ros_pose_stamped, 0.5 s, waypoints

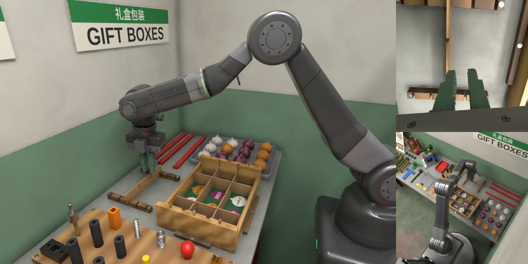R 685 95 90, 0 0 -100, -99 -11 0, 14. Base. Camera 291 637 499, 35 -85 -40, -92 -38 0
pose: {position: {x: 0.6847, y: 0.0950, z: 0.0901}, orientation: {x: 0.744, y: -0.668, z: -0.001, w: 0.001}}
gripper: {position: 0.0143}
base: {forward: 0.0000, left: 0.0000, turn_left: 0.000}

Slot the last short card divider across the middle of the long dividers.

pose: {position: {x: 0.7064, y: 0.0906, z: 0.0780}, orientation: {x: 0.694, y: -0.720, z: 0.000, w: 0.000}}
base: {forward: 0.0000, left: 0.0001, turn_left: 0.000}
